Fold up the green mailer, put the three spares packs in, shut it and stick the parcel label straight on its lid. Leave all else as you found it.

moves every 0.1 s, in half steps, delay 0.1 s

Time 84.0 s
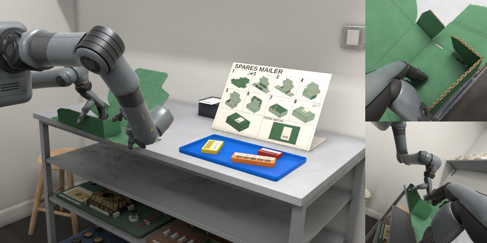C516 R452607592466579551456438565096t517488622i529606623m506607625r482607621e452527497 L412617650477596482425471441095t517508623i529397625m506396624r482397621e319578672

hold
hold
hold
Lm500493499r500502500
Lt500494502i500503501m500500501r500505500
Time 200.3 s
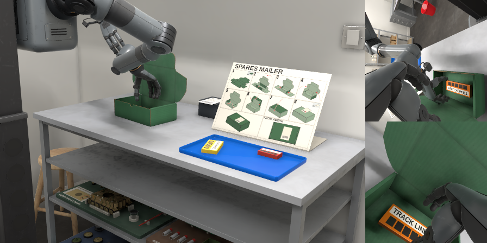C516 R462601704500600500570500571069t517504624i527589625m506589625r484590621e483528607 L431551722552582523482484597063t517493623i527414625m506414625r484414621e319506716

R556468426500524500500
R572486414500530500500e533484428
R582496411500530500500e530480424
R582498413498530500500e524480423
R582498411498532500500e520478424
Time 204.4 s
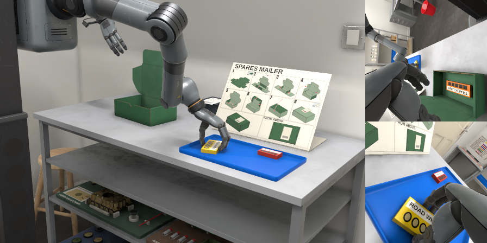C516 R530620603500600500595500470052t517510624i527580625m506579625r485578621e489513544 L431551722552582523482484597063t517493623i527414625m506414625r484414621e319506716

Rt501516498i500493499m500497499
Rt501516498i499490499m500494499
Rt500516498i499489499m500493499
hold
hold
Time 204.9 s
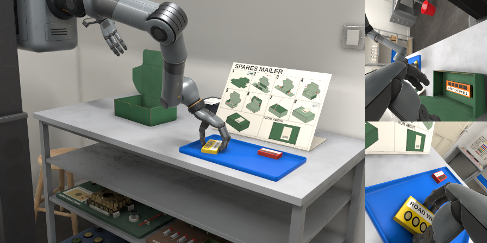C516 R530620603500600500595500470050t517513623i527580624m506580624r484580621e489513545 L431551722552582523482484597063t517493623i527414625m506414625r484414621e319506716

R500460500e505468495
R497422504
R487412520500494500500
R473422542500486500500
R461436569500478500500
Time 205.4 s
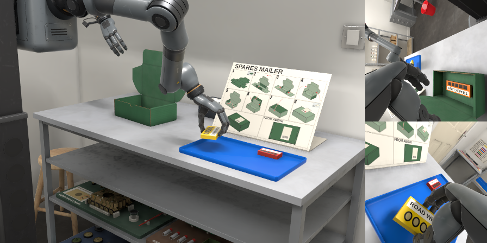C516 R529605606501600500596500473050t516513623i527580624m506580624r484580621e490504542 L431551721552582523482484597063t517493623i527414625m506414625r484414621e319506716

R452454590500472502500
R447470599500470502500e515518537
R444482605500470500500
R441488606500468500500
R442492604500470500500
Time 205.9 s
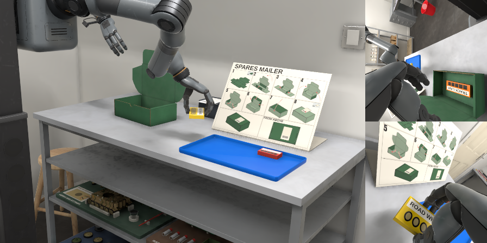C516 R515596631500600500600500499050t516513623i527580624m506580624r484580621e492506549 L431551722552582523482484597063t517493623i527414625m506414625r484414621e319506716

R442494604500470500500e510540566
R442494604500470500500e509532572
R440494602500470500500e505530574
R436496600500470500500e499532573
R431500597502470500500e493534574
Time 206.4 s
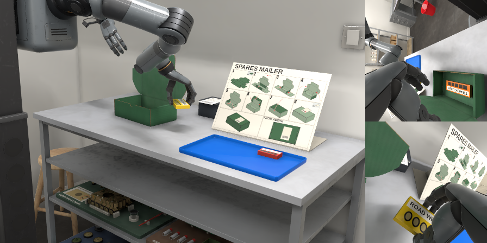C516 R499594660500600499596500527050t516513623i527580624m506580624r484580621e495516567 L431551722552582523482484597063t517493623i527414625m506414625r484414621e319506716

R425502594502468500500e491528575
R420504589500468500500e486524577
R418506589500470500500e480524578
R420506589502470500500e476520579
R420506589502470500500e472516579
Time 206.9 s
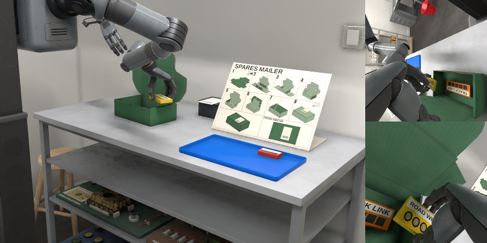C516 R478596685500600499584500554050t516513623i527580624m506580624r484580621e491524588 L431551722552582523482484597063t517493623i527414625m506414625r484414621e319506716

R420506589502470500500e466514578
R423506581500472500500e465510572
R452502551500482500500
Rt502516498r500497499
hold
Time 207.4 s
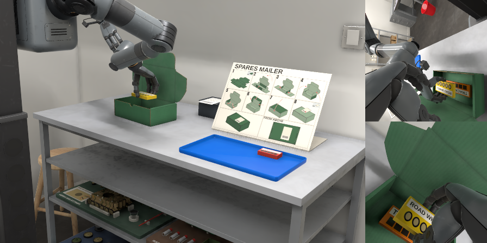C516 R461597704501600499570500571050t516513623i527580624m506580624r484580621e483527607 L431552722552582523482484597063t517493623i527414625m506414625r484414621e319506716

R503498496502500502500
hold
R500506500
R503538505
R507570509
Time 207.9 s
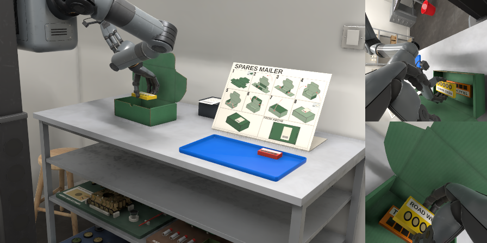C516 R461598704500600500570500571050t517513623i527580624m506580624r485579621e483527607 L431551722552582523482484597063t517493623i527414625m506414625r484414621e319506716

R507580507e474528510
R506574503e476526509
R504556501e481522505
R500540500t500512499i500493500m500496500r500498500
R500520500t500504500i500498500m500499500r500499500
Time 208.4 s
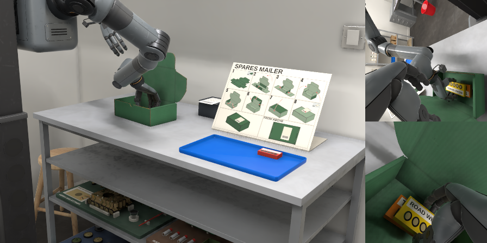C516 R462617705500600499570501571050t517513623i527580624m506580624r485579621e477534609 L431551722552582523482484597063t517493623i527414625m506414625r484414621e319506716

Rt501500500i500501500m500501500r500501500
Rt501499500i500501500m500501500r500502500
R500506500t500498500i500502500m500502500r500502500
Rt500498500i500502500m500503500r500503500
Rt500495500i501506500m500506500r499506500
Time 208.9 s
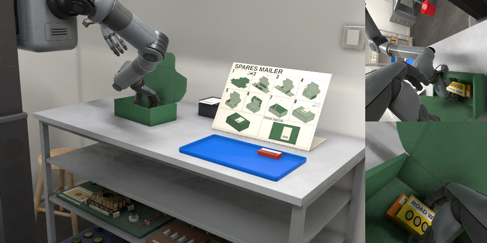C516 R462618705500600500570500571055t517510623i527582625m506582624r484581621e476535609 L431552722552582523482484597063t517493623i527414625m506414625r484414621e319506716

Rt500493500i501509500m500509500r499508500
Rt500495500i501506500m500507500
Rm500503500
hold
Ri500499500
hold
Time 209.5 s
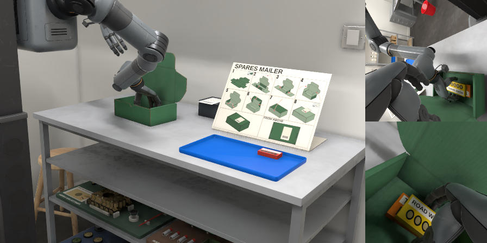C516 R462618705500600500570500571069t517504623i527589625m506590624r484589621e476535609 L431551722552582523482484597063t517493623i527414625m506414625r484414621e319506716

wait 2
R497450495
R495404491t500498500i500502500m500502500r500503500e539460486
R502394484500502500500t500492500i501508500m500508500r499508500e541452482
R515410470500506500500t500488500i501510501m500512501r499512500e539460471
R543444444500516500500r499510500e538474451
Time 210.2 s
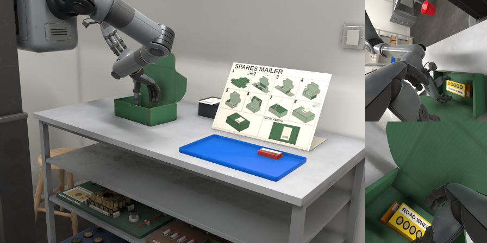C516 R462603703500600500571500571074t517501623i528592625m506592624r483592621e482529607 L431551722552582523482484597063t517493623i527414625m506414625r484414621e319506716

R569476421498526500500i500505500m500505500e537484431
R583492409498532500500e532486422
R585496406500532500500e529482417
R585496406500532500500e523480416
R587496406498532500500e519476418
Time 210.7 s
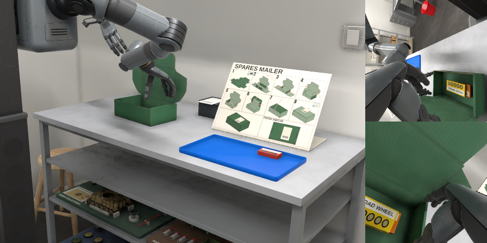C516 R479595683500600501585499553093t517491623i529601625m506602625r482602621e492523588 L431551722552582523482484597063t517493623i527414625m506414625r484414621e319506716

R585498408498532502500e514472423
R589500408500532500500e509470427
R588502410500532500500e504470432
R590502413498532500500e501470439
R590504414498532500500e500468447
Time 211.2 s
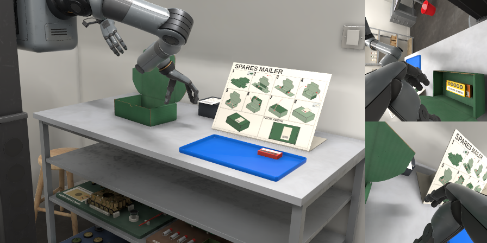C516 R503594658500600501597500525093t517491623i529601625m506602625r482602621e495516567 L431551722552582523482484597063t517493623i527414625m506414625r484414621e319506716

R592504415500532500500
R592504415500532500500
R594502415500532500500
R592504415498530500500e495472469
R592504415498530500500e497474479
